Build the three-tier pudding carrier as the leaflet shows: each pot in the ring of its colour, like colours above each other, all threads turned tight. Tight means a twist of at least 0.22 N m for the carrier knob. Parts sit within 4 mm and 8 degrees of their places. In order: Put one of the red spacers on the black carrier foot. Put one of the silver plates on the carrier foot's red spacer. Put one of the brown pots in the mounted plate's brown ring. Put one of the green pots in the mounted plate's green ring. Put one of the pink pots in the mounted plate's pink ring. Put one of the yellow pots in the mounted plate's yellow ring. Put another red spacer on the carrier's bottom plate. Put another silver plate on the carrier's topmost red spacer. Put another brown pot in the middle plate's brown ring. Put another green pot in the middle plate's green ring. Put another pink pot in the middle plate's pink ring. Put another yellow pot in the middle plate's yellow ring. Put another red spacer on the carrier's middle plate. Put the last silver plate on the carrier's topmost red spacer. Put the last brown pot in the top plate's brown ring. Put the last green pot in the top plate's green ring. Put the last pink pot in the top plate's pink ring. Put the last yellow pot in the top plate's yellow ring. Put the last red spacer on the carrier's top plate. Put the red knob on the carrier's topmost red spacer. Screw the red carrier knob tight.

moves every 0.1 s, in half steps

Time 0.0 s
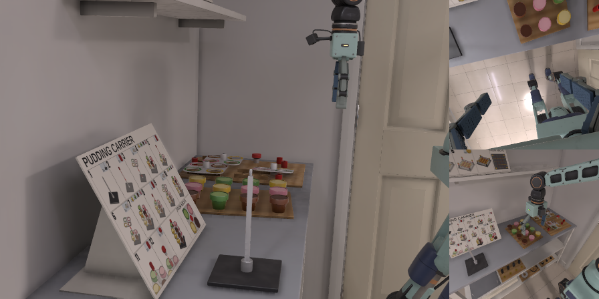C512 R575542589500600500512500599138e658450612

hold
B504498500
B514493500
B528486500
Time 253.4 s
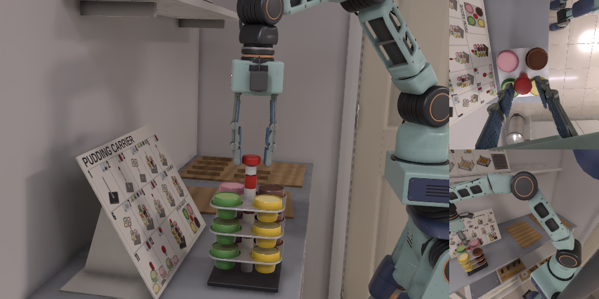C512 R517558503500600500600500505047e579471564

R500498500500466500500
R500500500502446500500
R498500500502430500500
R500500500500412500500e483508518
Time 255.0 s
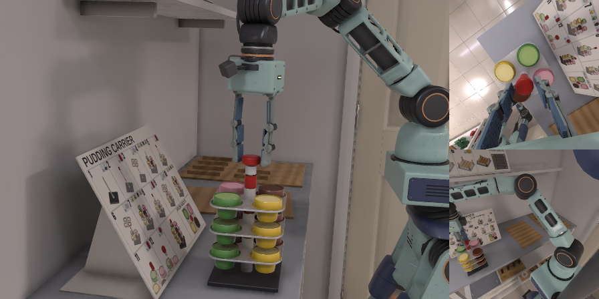C512 R516558503500600500407500536047e566479575

R500500500502398500500
R500500500500398500500e478520514
R500500500500396500500
R500500502502396500500
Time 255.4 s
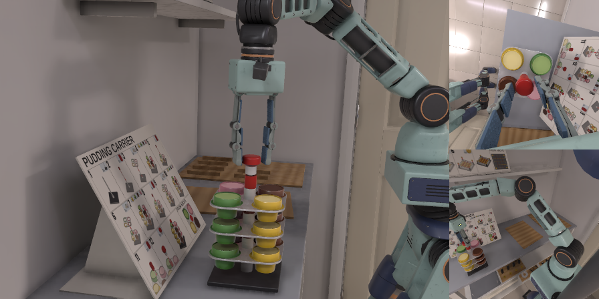C512 R516558503500600500408500460047e562483578

R500500500502396500500
R500502498500400500500e480524510
R498500500500400500500
R500500500502408500500
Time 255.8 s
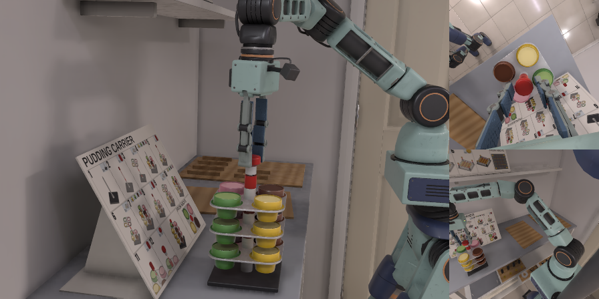C512 R516558503500600500463500407047e559487581

R500500500502420500500
R500500500500438500500
R500500502500456500500e491512508
R502500500500478500500
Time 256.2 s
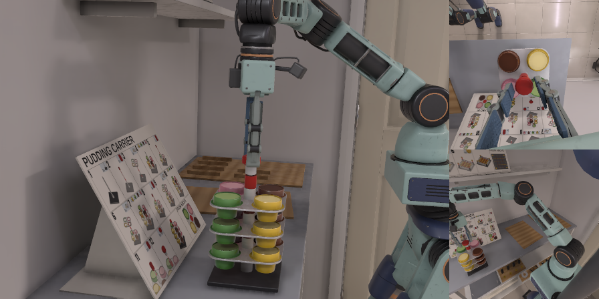C512 R517558503500600500511500401047e557490582

R500502498
hold
R500500500500500500481
hold
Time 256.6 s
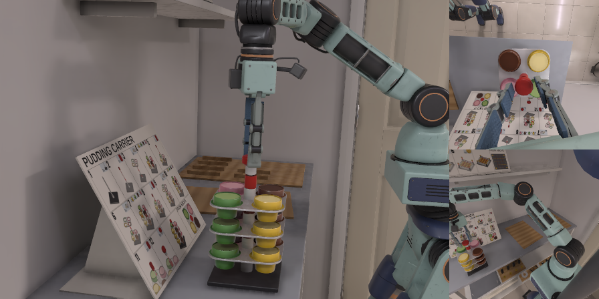C512 R516558503500600500514500401045e556491582

hold
hold
R500500500500504500500
R500500500500518500500
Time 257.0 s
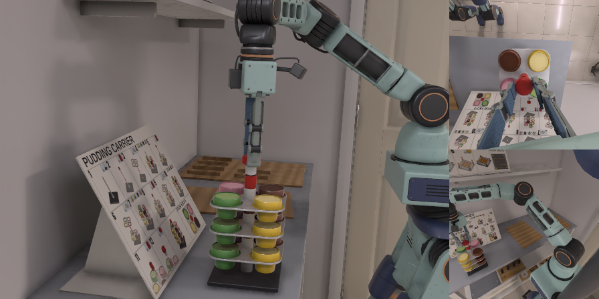C512 R516558503500600500513500401037e556491582

R500500500500534500500
R500500500500554500500
R500500500500572500500
R500500500498586500500e511486496
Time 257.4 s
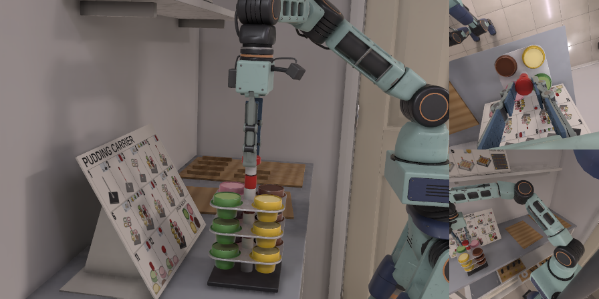C512 R516558503500600500474500403037e558488580

R500500500498598500500
R502500500498604500500
R502500500500602500500
R502500500500602500500e514482489
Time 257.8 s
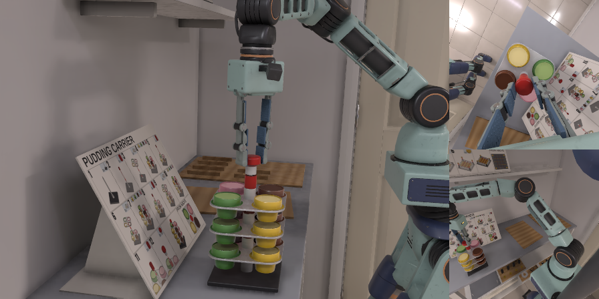C512 R516558503500600500415500448037e562484578

R502500500500604500500
R502500500500602500500
R502500500500602500500
R502500500500604500500e516486489
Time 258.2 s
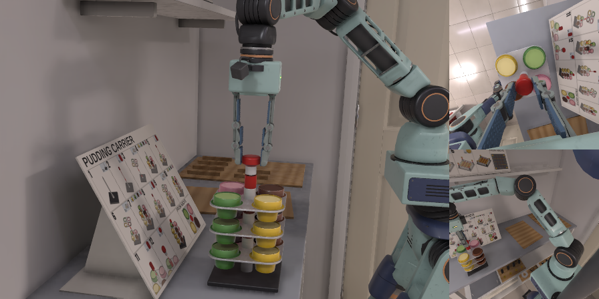C512 R516559503500600500403500524037e566480576

R502500500500604500500
R502500500498602500500
R504500497498602500500
R504500497500604500500
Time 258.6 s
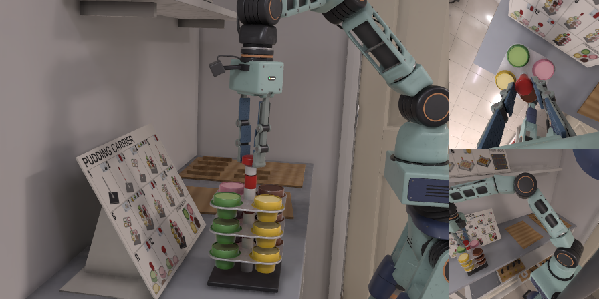C512 R516559504499600500449500586037e570476573

R504500497500602498500e514492487
R504500497498602500500
R504500497498602500500
R504500497498604500500
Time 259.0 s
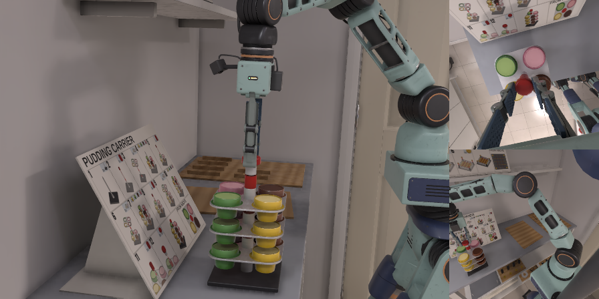C512 R516559504499600501525499597037e573474569

R504500497498604500500
R504498497496604501500e513492491
R504498497496604501500
R504498497498602500500
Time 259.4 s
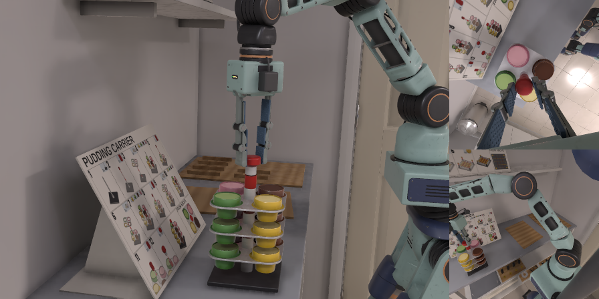C512 R516559504500600501587499550037e576473566

R505498495498602502500
R505498495498592502500
R503498495498578502500
R503500495498562502500
